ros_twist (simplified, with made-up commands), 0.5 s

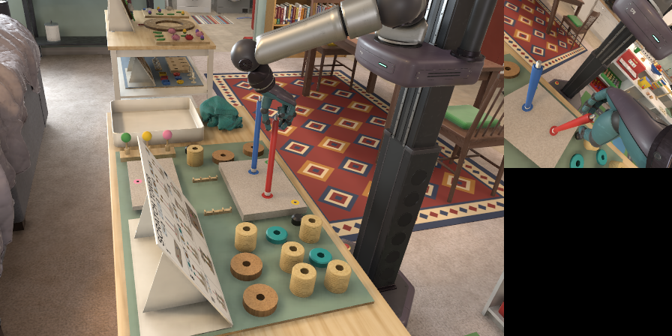R 455 74 278, 0 1 -100, -98 -18 0, 28, tips 14 25 124, 24 68 125, 6 70 125, -10 41 60, -22 40 54. Base. Camera 881 1063 773, -30 -81 -51, -95 31 8

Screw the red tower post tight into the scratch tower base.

twist: {linear: {x: -0.002, y: -0.001, z: 0.000}, angular: {x: -0.01, y: 0.01, z: 1.88}}
gripper: {position: 0.026}
thumb: {thumb_x: 0.000, thumb_y: 0.000, thumb_z: 0.000}
index: {index_x: 0.000, index_y: 0.000, index_z: 0.000}
middle: {middle_x: 0.000, middle_y: -0.010, middle_z: 0.001}
ring: {ring_x: 0.000, ring_y: 0.000, ring_z: 0.005}
little: {little_x: -0.001, little_y: 0.000, little_z: 0.002}
cmd_vel: {linear: {x: 0.000, y: 0.000}, angular: {z: 0.000}}
